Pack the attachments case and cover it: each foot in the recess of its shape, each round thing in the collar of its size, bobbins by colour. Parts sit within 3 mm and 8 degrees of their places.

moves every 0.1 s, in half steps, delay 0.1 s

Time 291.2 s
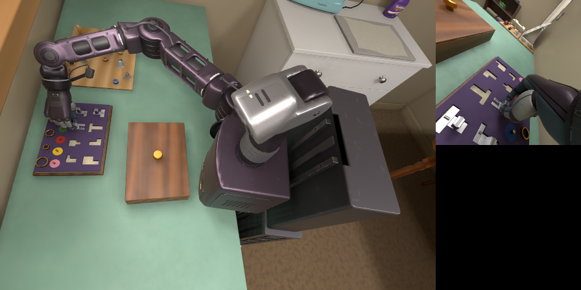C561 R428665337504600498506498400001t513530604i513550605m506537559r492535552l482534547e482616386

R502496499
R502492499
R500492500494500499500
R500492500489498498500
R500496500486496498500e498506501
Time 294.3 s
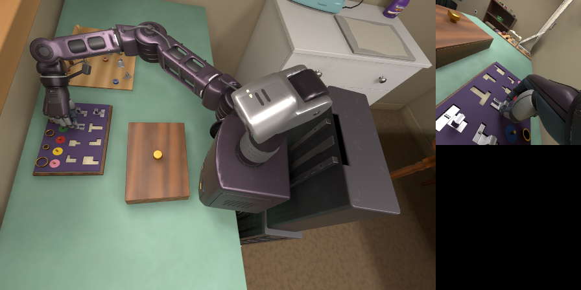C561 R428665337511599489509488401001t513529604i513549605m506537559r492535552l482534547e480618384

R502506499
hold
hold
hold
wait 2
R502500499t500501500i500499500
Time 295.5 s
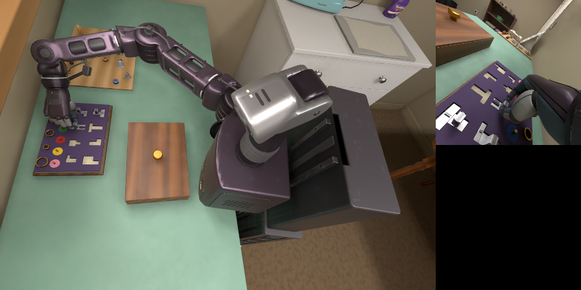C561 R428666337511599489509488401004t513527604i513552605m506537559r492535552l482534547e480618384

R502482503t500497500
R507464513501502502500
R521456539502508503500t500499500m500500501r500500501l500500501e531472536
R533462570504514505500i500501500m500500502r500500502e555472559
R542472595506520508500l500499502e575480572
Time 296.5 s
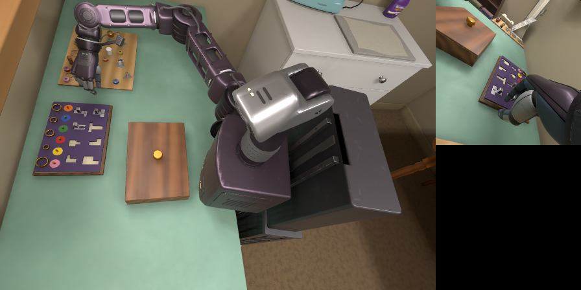C561 R439656369501600496484496401008t513524604i513555606m506537562r492534555l482533549e503612403

R521496614510528507500l500500501
R516500614512528506500
R512502615514528505500
R506504614514528505500
R501506613514528505500
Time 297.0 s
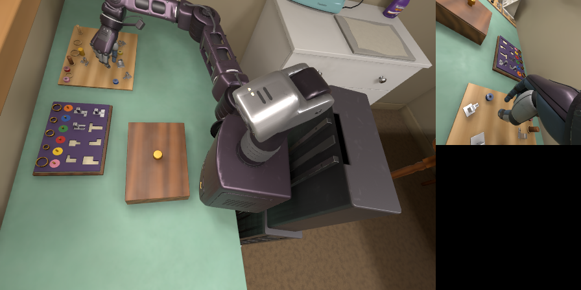C561 R443656399495600506461503408008t513524604i513555606m506537562r492534555l482533550e517613409

R498510613514528505500
R494516611514528505500e484496495
R489520607514526505500
R487524594512522503500
R486530577508514501500
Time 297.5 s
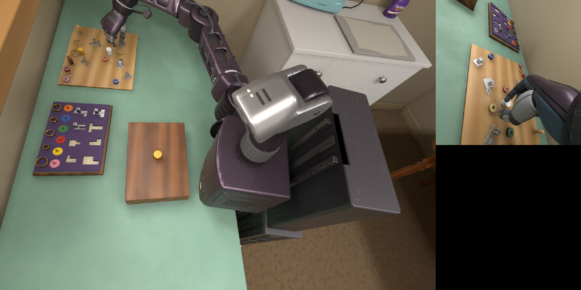C561 R442660427494598517440510421008t513524604i513555606m506537562r492534555l482533550e515613409

R491532546506508501500
R495528516
R498522501
R500514497
R500506497
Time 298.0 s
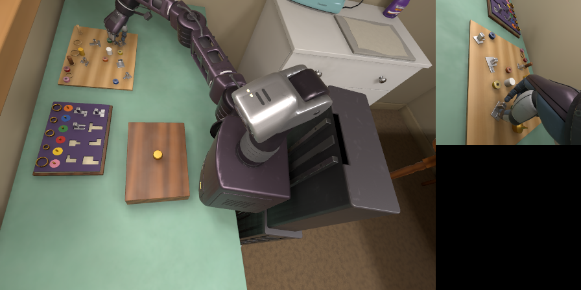C561 R441667436494598520436512424008t513524604i513555606m506537562r492534555l482533550e507616406

hold
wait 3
R500500497t500504500i500495500
R500502497500498500500
Ri500494500
Rt499503500i500494500
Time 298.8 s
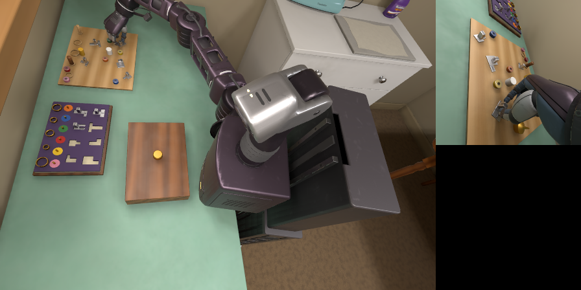C561 R440668436494598520436512424004t513527604i513551606m506537562r492534555l482533550e507617405

Rt500503500i501494500
Rt500501500i501497499
Rt501502499i501496498m500500499r500500499l501500499
R502496496m500500498r500500498l501500498
R502486496t500503499i500497499
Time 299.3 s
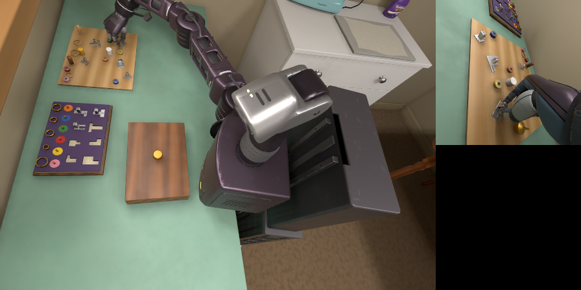C561 R440668436494598520437512424002t513527605i514548606m506537562r492533555l482533550e506617405

R503474490i500498499m500500498r500501498
R502464472500504500500
R502460444500508500500
R504464418500514500500
R504470396500518500500e566484519
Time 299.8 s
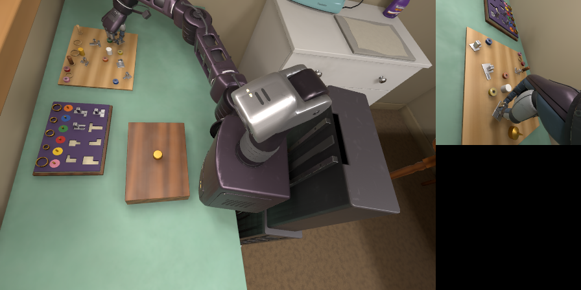C561 R440662431495598521435512425002t513528604i513548605m506537559r492534553l482533548e513614408

R504476386500522500500
R503480382498524501500
R501486383498526501500
R501488383498524501500
R501492383497524500500
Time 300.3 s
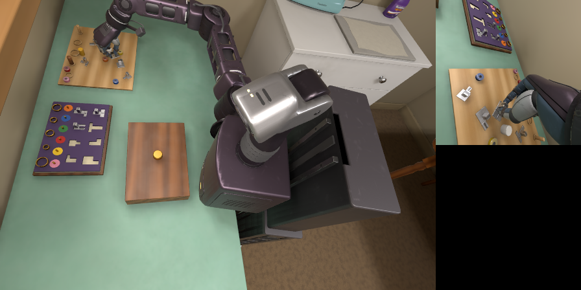C561 R441656404499598522422513439002t513528604i513548605m506537559r492534553l482533548e524612411

R503494382497524500500
R502496380499526498500e469482491
R501496383500526500500
R501498383498524501500
R503502382497524500500
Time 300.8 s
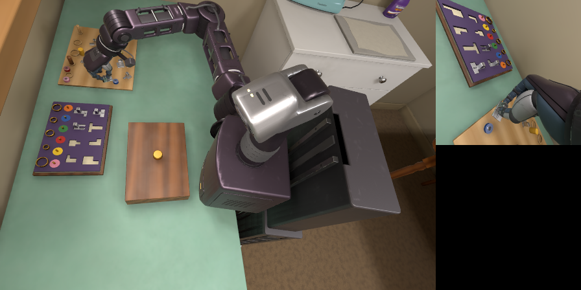C561 R441655375503598522411513457002t513528604i513548605m506537559r492534553l482533548e518609410

R501504383497524500500
R501504383500526500500e417472454
R501508383500526500500e411462439
R503510384500524500500e410450424
R503514392499522498500e418442414
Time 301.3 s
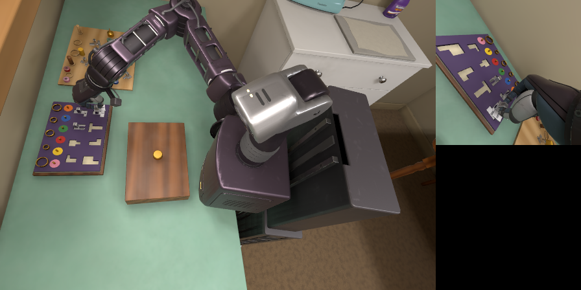C561 R442656346508598520404512477002t513528604i513548605m506537559r492534553l482533548e498603399

R504516403498518501500e431436409
R503520426498512501500e450456425
R502522452e467482447
R502520476
R501514492
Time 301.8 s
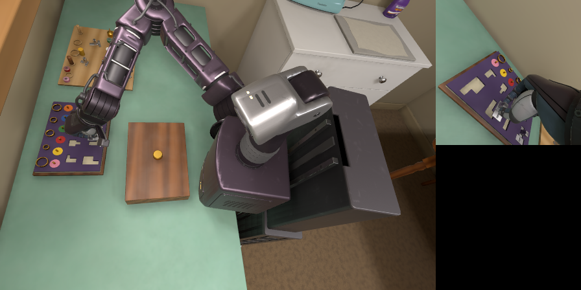C561 R442661325510598519401512489002t513528604i513548605m506537559r492534553l482533548e483591380

R500508497500500500500
R500502497
hold
hold
hold
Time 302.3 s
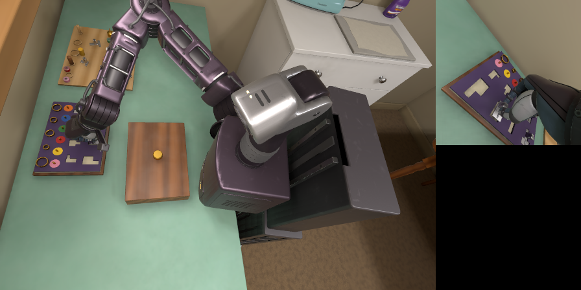C561 R442663324510598518401512489002t513528604i513548605m506537559r492534553l482533548e481592379

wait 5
R502500499500506500500
R502502499500510497500
R502502499500508497500
R502502499
R502502499
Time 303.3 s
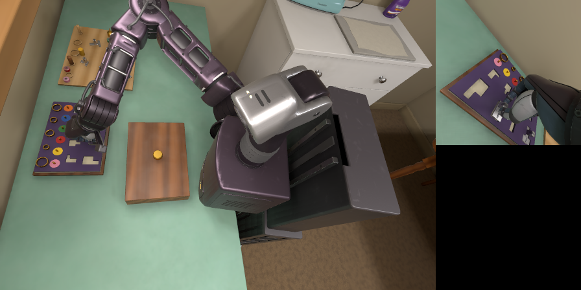C561 R442663324512598518401514494002t513528604i513548605m506537559r492534553l482533548e481592378

R502502499
R502504499
hold
R502504499
R500504497
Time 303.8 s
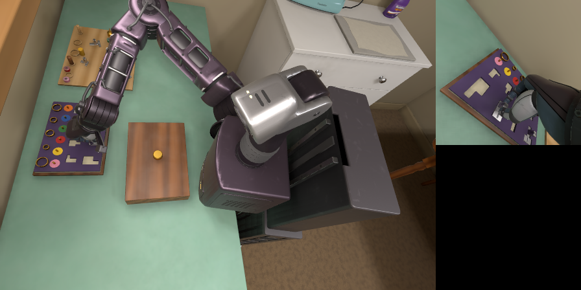C561 R442664324512598518401514494002t513528604i513548605m506537559r492534553l482533548e481593378

hold
hold
R502500499
hold
hold
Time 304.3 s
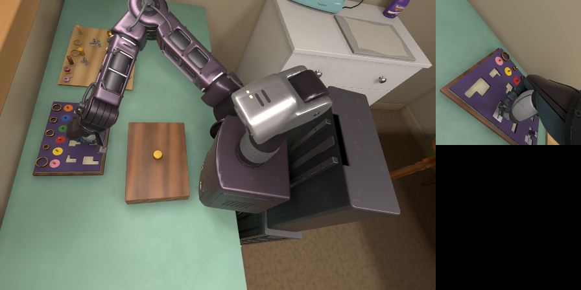C561 R442665324512598518401514494002t513528604i513548605m506537559r492534553l482533548e480593378

R502500499t501501500i500499500
Rt500499500i500499500
R502502499t500498500i500502500
Rt500496500i500504500
Rt500496500
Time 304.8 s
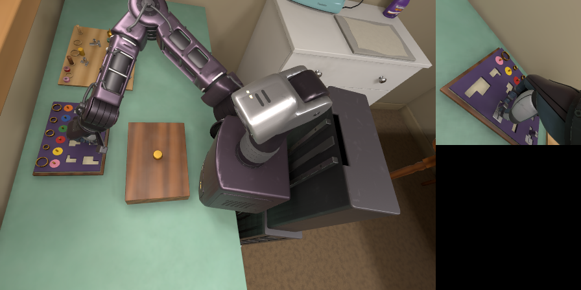C561 R442666324512598518401514494004t513526604i513549605m506537559r492534553l482533548e480594378

R502496499t500499500i499505500m500500501r500500501
R501480502m500500502l500500501
R498462511500502500500r500500502
R491458541498510501500l500500501
R482464575497518502500t500499500m500500501l500500501
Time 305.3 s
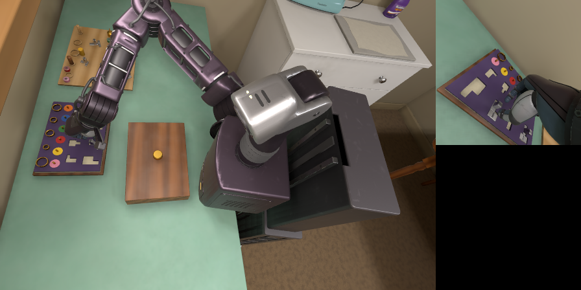C561 R442661326513598518401514495008t513525604i513554605m506537561r492534554l482533549e482592379

R478474600495530504500e553500560
R477480608496536505500e552504554
R477486608496538505500e549508546
R476490609496540505500e546512543
R475494612496540505500r500499501
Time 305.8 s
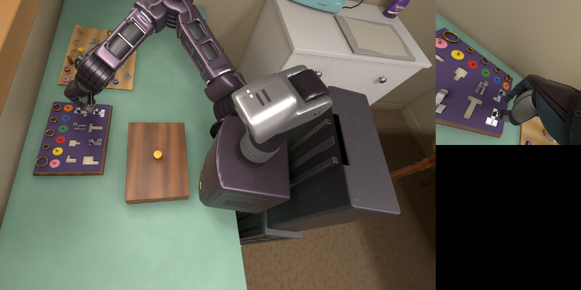C561 R436656351513599510403511522009t513524604i513554605m506537562r492534555l482533550e494592392

R477496611499540506500
R478498612499540506500
R478498610500540507500
R477500611499540508500e519514516
R477502611500540507500e511508509
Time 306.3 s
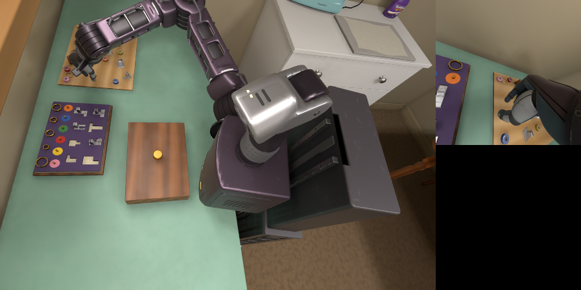C561 R430655380510599503416507553009t513524604i513554605m506537562r492533556l482533550e503597400

R476502609500540507500
R476504609500540507500
R476506609501540509500
R477510608501540509500
R476514606503540508500e472512486
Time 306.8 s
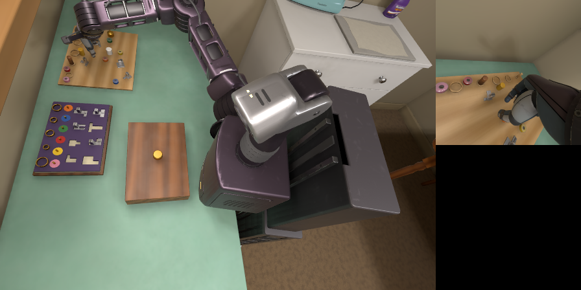C561 R424657408505600499439504579009t513524604i513554605m506537562r492533556l482533550e503600402

R476518604503538508500
R479524590502528506500
R483530572504518505500
R489532543502510503500
R495528516
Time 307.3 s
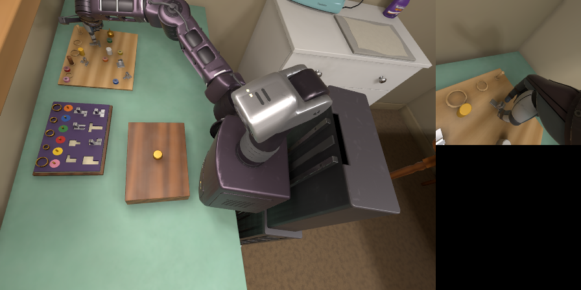C561 R419663431501600499460501592009t513524604i513554605m506537562r492533556l482533550e496606398

R497522500e494522499
R500514497
hold
hold
hold
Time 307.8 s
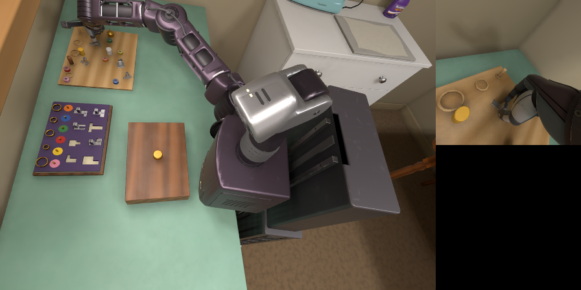C561 R419667432500600500461500592009t513524604i513554605m506537562r492533556l482533550e494610397

R500498497
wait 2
Rt500504500i501495500
R503496498502498499500
R503486498t500504500i501494500
R504474492500496500500t500504500i501494500
R507464473500486500500t500504500i500495500
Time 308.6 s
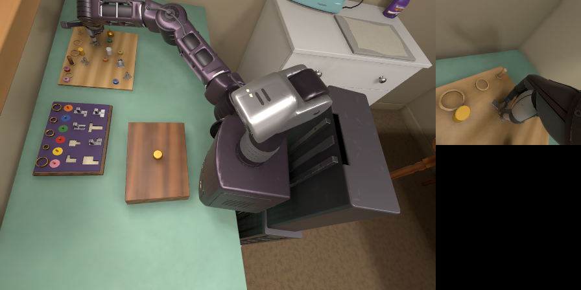C561 R419667432501600500460500592003t513527604i513550606m506537562r492533556l482533550e494610397

R512460452501472502500t500504500i501494499
R517466438500456500500t500504500
R518474433500444500500t499504500
R518480430500436500500t500504500i500498500
R518484430500434500500i500499500
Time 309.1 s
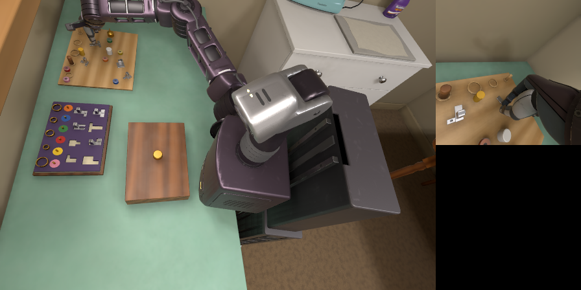C561 R421659421500600501437500577000t513532605i514543605m506537562r492533556l482533550e504606403

R519486427497434500500t500503499i500497499m500500499r500501499l500500499e544500520
R519490427497434500500t500504499i500495499m500500498r500500498l500500498e535496514
R519492427499434498500t500505499e528502512
R517494428500434500500t501506499r500500499e524504510
R517494428497434500500t501506499i501496499r500501499e517506507
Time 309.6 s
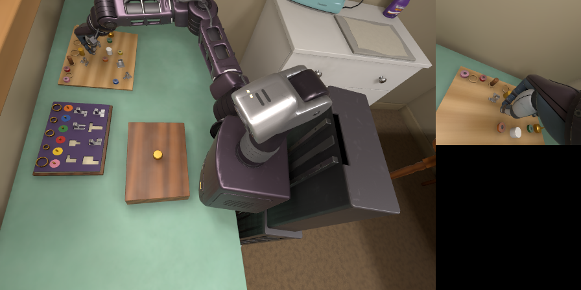C561 R425656403500600501405500531000t512533605i514542605m506537560r492534554l482533548e514606408

R517494428497434500500m500500499
R519496427499434498500i501496499l500501499
R518498425500434500500t500503499i500497499l500501500
R518498425500434500500m500500501l500500501
R516500427497434500500r500500501
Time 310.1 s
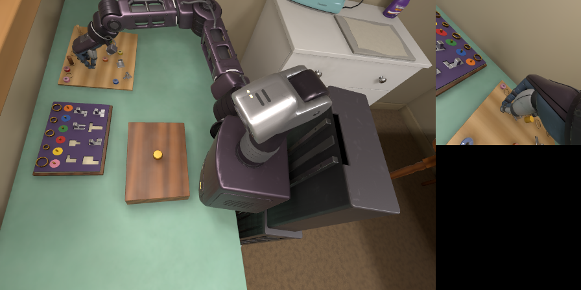C561 R430655386500600501403500476000t512534605i514543606m506537559r492534553l482533548e516607409

R516500427497434500500
R517502428499436498500
R519502427500436500500m500500501e472498488
R518502425500434500500e464498484
R518502425500434500500e459500481
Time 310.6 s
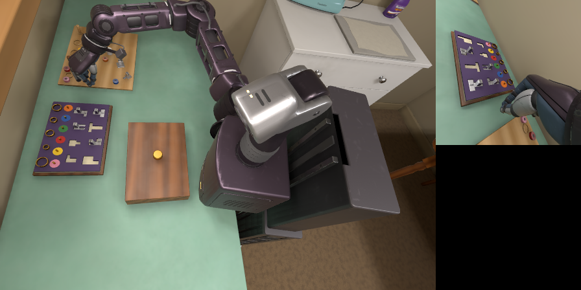C561 R434655368500600501431500428000t512534605i514543605m506537560r492534554l482533549e511608407

R519506427499434498500e454504477
R517508428499436498500i501498499
R517510428499436498500
R517512428500438500500t501503499i501499500
R517516431500444500500t501502499i500501500
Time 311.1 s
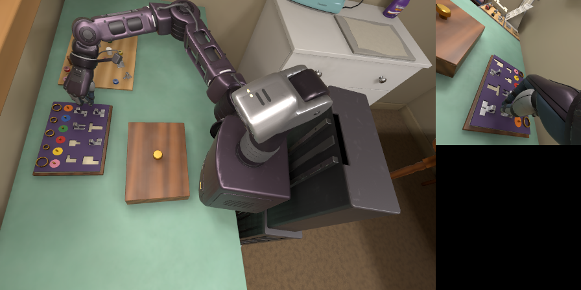C561 R438657350500600500480500402000t512533605i515542605m506537561r492534554l482533549e500608401

R515520442500462500500t501503499m500500501r500499501l500500501
R511522457500478500500t500505498i500498499e477506482
R510520476i500499500m499500500r499500500l501500500e489502491
R505514489t500504499i500501500
R502508496i500500499
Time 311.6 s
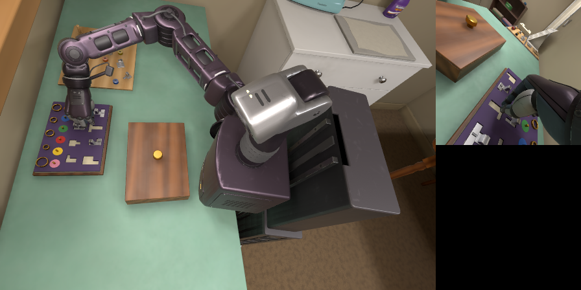C561 R441662338500600500510500401000t512533605i515542605m505537562r492534555l482533550e491610395

Rt501505499i500497499m500500499l500500499
R500500500t501504499i500499500r500500499
Rt501503499i500501500r501500500
Rt501504498i500499499l500500501
Rt501505498l501500500
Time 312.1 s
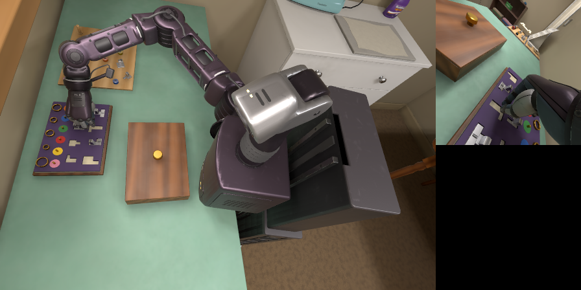C561 R441663338500600500510500401000t512534605i515543605m505537561r492534554l482533549e491611395

Rr500500499
Rt500504499i500501500r499500500
hold
Rt501504499
Rt501504499m500500501
Rl500500501
hold
hold
hold
hold
Rt501503499
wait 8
Rm500500499
hold
hold
hold
Rl500500499
hold
hold
R502496499
R502494496503500500500
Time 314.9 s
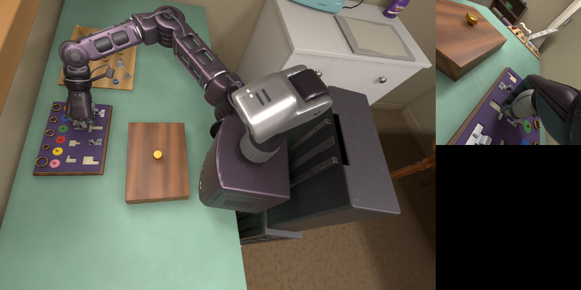C561 R441663338500600500510500400000t512532605i515542605m505537561r491534554l482533549e491611395

R501492494508500501500
R501494492516500501500t500504499
R501496492518500501500
R501498492518500501500t501504499
R500500493518500501500
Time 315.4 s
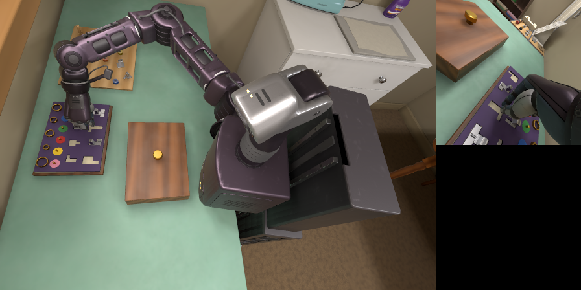C561 R441662337499599510510510401000t511533605i515542605m505537561r491534554l482533549e490608393

R500500493518500501500
R501500492517498500500
R503498493516500501500
hold
R500498497503500500500t501505498i501500499r500500499
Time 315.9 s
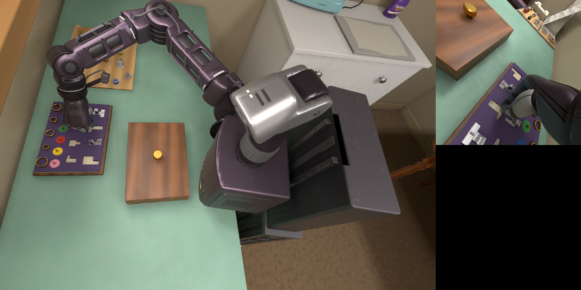C561 R441662336498597524510524404000t512533605i515542605m505537561r491534554l482533549e486605390

Rm500500499
Rl500500499
Rt501504499
hold
hold
Rt500503499i499501500l501500500
hold
Ri500501500m500500501l501500501
hold
hold
hold
hold
hold
hold
Rt501504499
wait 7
R502498496507500500500
R501496492513500498500
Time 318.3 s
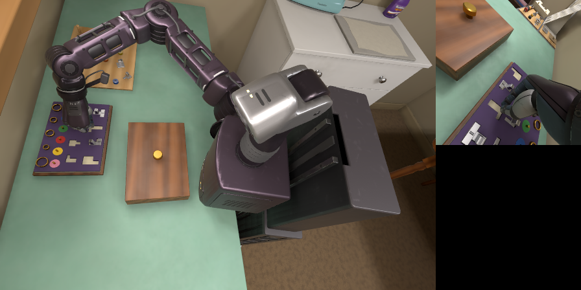C561 R440662336498597525510525404000t512533604i515542605m505537561r491534553l482533549e486604389

R500494490516500498500e486476478
R499494491516500498500e486478478
hold
R502500496i500501500
hold
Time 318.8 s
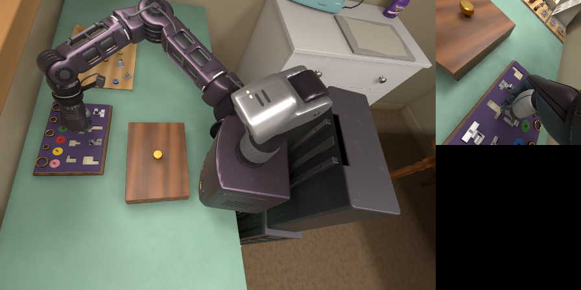C561 R440661335500594535511535407000t512533604i515542605m505537561r491534553l482533549e483600385

R500504497
R500504497
R502504499
R503504498
R502504499
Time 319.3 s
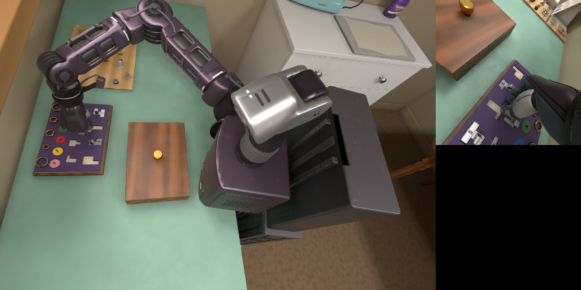C561 R440662335500594535511535407000t512533604i515542605m505537561r491534553l482533549e483601385

hold
R500500497
hold
hold
hold
hold
Rt500503499
hold
hold
hold
hold
Ri500501500
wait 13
Rt501504499
hold
hold
hold
hold
hold
hold
hold
hold
hold
Rt501503499
R502500499i500502500
Rt500498500i499506501r500500501
R502502499t500492500i498513502m500500501r500500502l500500501
Rt500489500i498516501m500500502
